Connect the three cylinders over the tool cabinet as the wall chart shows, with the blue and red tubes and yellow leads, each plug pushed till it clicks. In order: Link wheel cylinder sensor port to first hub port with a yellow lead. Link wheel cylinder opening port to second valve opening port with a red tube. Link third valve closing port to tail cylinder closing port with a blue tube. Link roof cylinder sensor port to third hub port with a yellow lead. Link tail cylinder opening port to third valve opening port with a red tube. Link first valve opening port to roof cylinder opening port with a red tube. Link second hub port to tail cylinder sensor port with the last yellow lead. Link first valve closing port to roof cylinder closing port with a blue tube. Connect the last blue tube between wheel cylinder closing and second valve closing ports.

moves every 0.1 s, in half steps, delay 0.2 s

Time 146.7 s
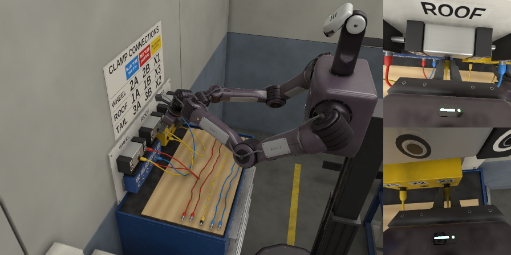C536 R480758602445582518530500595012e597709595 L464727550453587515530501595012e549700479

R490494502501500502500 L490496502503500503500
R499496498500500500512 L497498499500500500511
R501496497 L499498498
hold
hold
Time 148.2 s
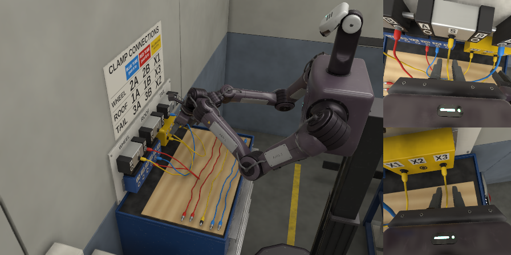C536 R497754597447582523539500592024e613716596 L479724545451587510521501598023e557711472

R545504493499534496500 L529536428501466502500
R535508497498536494500 L521542423499466503500
R536506498498536494500 L519542423500466504500e507508441
R537504496497536497500 L521542423500464504500
R538504498497536497500 L522542422498464505500
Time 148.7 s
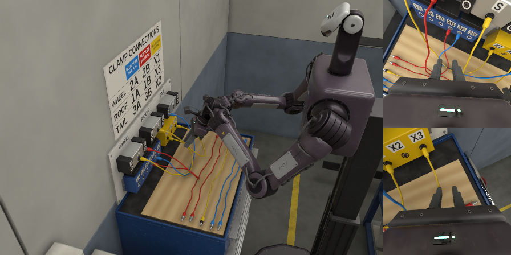C536 R512754595459584536565499576024e621719595 L492731527448585496492500600023e560717455

R538506498497536497500 L521542423498466505500
R536506498497536497500 L519540423499466503500
R534508499497534499500 L515540425499466503500
R531510503497534499500 L511538431499466503500
R530510505500536500500 L505536433498466501500
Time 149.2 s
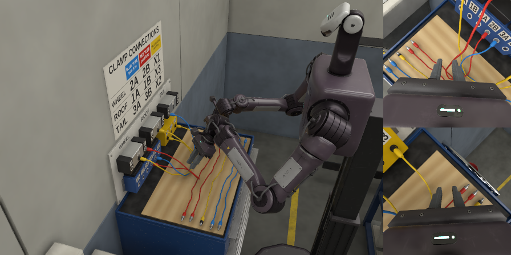C536 R522756594475586545587500550024e622720593 L497743507448583478460500592023e563717439

R529510503500536500500 L502532436499466498500
R530510505500536500500 L501532439500464500500
R528512506500534500500 L501532439500464500500
R528512506500536500500 L501532437500466500500
R528510506500536500500 L501530439500466500500
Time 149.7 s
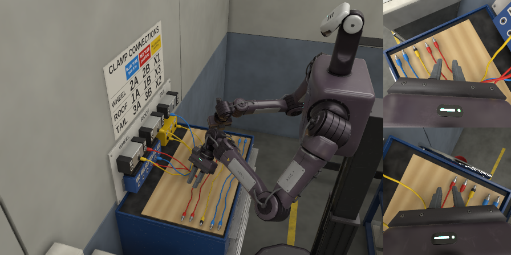C536 R530759595491587549598500518024e621720593 L498753489458582461432500573023e565716431

R528510506500536500500 L501532439500466500500
R524512506500534500500 L497530443500466500500
R506512509500532500500 L484526459498468501500
R487512512500528500500 L474522478498472501500
R477508512500520500500 L470514495500480500500
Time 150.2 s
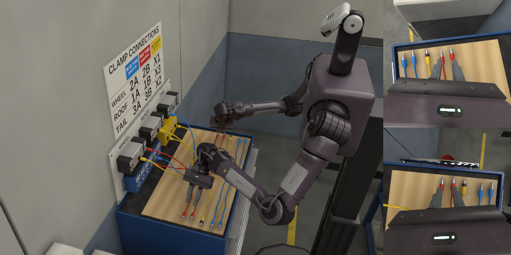C536 R537763597508587549599500484024e620720592 L497762472473582450412500547023e567717428

R478504509500512500500 L474508504500488500500
R489500504 L487500505
hold
hold
R504498499
